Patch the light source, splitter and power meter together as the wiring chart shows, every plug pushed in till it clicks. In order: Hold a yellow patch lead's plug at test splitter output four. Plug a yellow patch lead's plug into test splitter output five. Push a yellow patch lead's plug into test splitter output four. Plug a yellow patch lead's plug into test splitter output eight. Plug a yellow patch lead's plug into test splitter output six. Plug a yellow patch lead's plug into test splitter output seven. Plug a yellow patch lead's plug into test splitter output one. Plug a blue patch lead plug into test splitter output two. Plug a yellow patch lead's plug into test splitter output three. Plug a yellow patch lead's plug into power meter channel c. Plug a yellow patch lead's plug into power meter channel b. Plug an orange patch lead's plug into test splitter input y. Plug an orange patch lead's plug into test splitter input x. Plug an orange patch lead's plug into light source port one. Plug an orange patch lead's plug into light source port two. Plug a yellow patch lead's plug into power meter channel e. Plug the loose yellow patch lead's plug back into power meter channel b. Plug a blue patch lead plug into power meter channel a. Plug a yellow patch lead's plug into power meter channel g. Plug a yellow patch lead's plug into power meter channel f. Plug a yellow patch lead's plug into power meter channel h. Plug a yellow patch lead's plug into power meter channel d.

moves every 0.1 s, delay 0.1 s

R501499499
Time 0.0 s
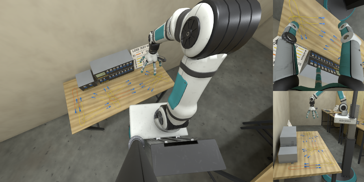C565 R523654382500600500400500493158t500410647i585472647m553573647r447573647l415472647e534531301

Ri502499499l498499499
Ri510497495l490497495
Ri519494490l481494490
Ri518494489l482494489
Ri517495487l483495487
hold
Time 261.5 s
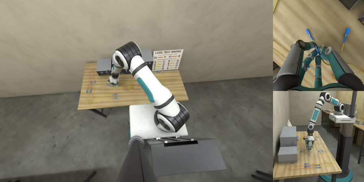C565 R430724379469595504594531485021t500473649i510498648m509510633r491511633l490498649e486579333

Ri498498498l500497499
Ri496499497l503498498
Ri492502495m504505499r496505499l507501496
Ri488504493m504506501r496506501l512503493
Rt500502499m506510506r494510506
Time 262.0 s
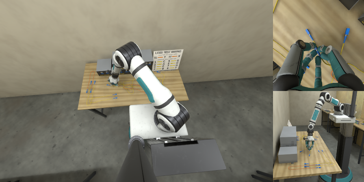C565 R430724379469595504594531485022t500475647i509497646m510512632r489513632l490497647e486579333

Ri490502494m504507505r496507505l511501494
Rt500500501m502504504r498503504
Rt500499500i491500495m502502503r499501503
Rt500499500m501501503r499501503
hold
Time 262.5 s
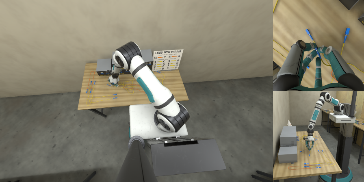C565 R430724379469595504594531485035t500476647i508498646m515521639r485521639l490498647e486579333

hold
hold
Rt500508500m501501501r500500501
hold
Rt500509500
Rt500511499
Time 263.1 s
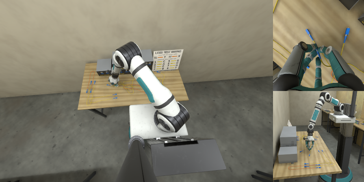C565 R430724379469595504594531485033t500481647i508498646m516521641r484522641l490498647e486579333

Rt500512497
Rt500511496i491499495
hold
hold
hold
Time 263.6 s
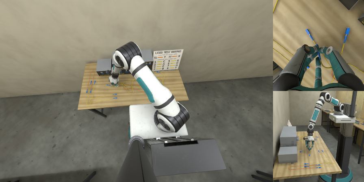C565 R430724379469595504594531485028t500488647i508501646m516522641r484522641l490499647e486579333

R508495495497504501500
R515491491494508503500
R520489489490512507500
R521489490487516511500
R523491495487519513500
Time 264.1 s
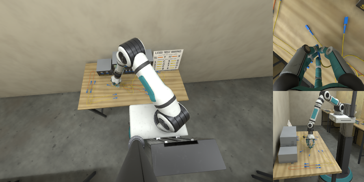C565 R436721376463593499588535469028t500488647i508501646m516522641r484522641l490499647e490575334

R524492499488521513500
R524495503490522513500
R524497506493523514500
R523499508495523513500
R522499510498523512500
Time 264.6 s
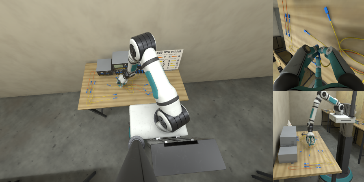C565 R448718377440580503557545431028t500488647i508501645m516522641r484522641l490499647e502573340

R521500512501523510500
R520501513503522508500
R518502514505521506500
R516503515508521504500
R513504517510520501500
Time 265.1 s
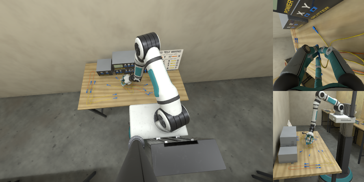C565 R458718385435569532517555418028t500488647i508501645m516522641r484522641l490499647e507575344

R511505518512518498500
R509505518513517496500
R508506519514517495500
R506506520515516493500
R506506519515515491500
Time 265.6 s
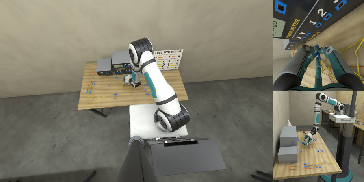C565 R464722397455560566496572431028t500488647i508501645m516522641r484522641l490499647e500581344

R506506518512513493500
R505505516507509496500
R503502510504504499500
hold
hold
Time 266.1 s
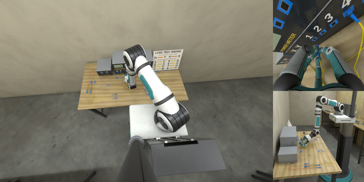C565 R467724405472553580492582443028t500488647i508501645m516522641r484522641l490499647e493590343

R500499499500500500500
R500499500
R500499504501500499500
R499499509503499498500
R499499510504499498500
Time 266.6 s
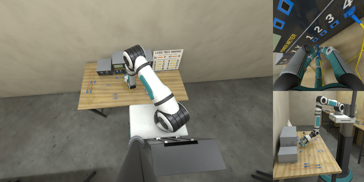C565 R467724407473552581493583444028t500488647i508501645m516522641r484522641l490499647e493590343

R499499509503499498500
R500499507502500499500
R501499505
R501499504
R500498504501500500500
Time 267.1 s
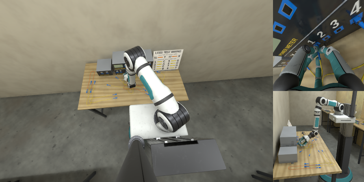C565 R466724411473549583496585448028t500489647i508501645m516522641r484522641l490499647e493593344

R500499503506501501500
R500500503511502503500
R500500503514502504500
R500499504514502503500
R500499503509502502500t500490500
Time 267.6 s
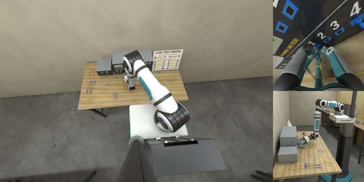C565 R466724413474535590492592462027t500491646i508503645m516522641r484522641l490500646e491600345

R500498503t500492498
Rt500492498
Rt500498501
Rt500506502m496495501r504495501
Rt500508501
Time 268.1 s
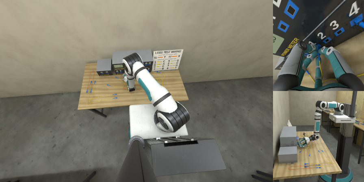C565 R466725413475531592491594466032t500482645i508503645m516522641r484522641l490500646e490604344

Rt500509500m496495501r504495501
Rm496495501r504495501
Rm496495500r504495500
Rt500504500i492495497m496495500r504495500
Rt500505500m496495500r504495500
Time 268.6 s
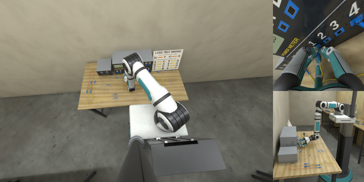C565 R466725413475531592491594466015t500490647i508503645m511515644r490514643l490500646e490604344

hold
Rt500502498m497495500r503494500
Rt500502496m497494500r503494500
Rt500500497
Rt500503495m497494500r503494500
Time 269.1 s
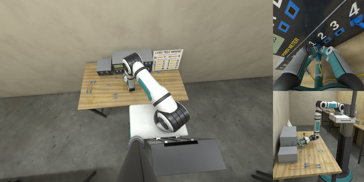C565 R466724413475530592491594466010t500490647i508501645m509514647r493510645l490499647e490604344

Rt500506495i492498496
Rt500509496m497494499r503494499
R500497505
R500497508
R500497510t500501502m497493497r504496498
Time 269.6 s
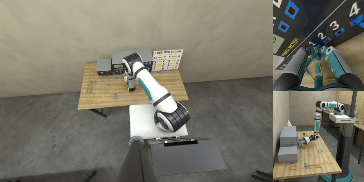C565 R466724413475531592491594466007t500492645i508502645m508513649r493509648l490500646e490604345

R500497511t500503501r506493496l510497495
Rt500504501r507492496
Rt500504500r508491495l510499495
Rt500504499r509490493l510498495
Rt500503498r508490493
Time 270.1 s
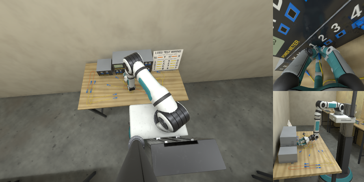C565 R466724415475530592491594466006t500493648i509501645m508512649r494509649l491500646e490604345

R500499506
R500499504
R500499501
R500498499
R501498497t500500497r502497497
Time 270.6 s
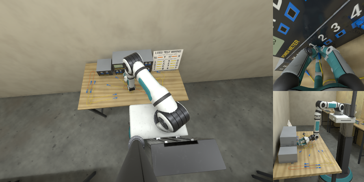C565 R466724414475530592490594467006t500492648i509500645m508512649r494509649l491499646e490604345

Rt500500497m497495498
Rt500500496r502496497l509501495
Rt500503496i491501495r503495496
Rt500504498r502496498
Rt500498499i506498501m504505501r496505501l494498501
Rt500492498
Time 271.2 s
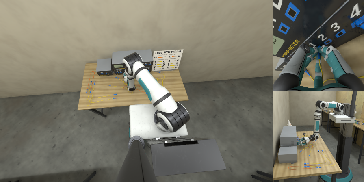C565 R466724413475530592490594467006t500491644i509499646m507511649r493509648l491497646e490604344

Ri506498500m504505500r496505500
Rt500493501i506497500m504505500r496505500l494498500
Rt500497503i506497500m504505500r496505500l494498500
Rt500499504i506497500m504505500r496505500l494498500
R501499499i505498501m504505500r496505500l495499500
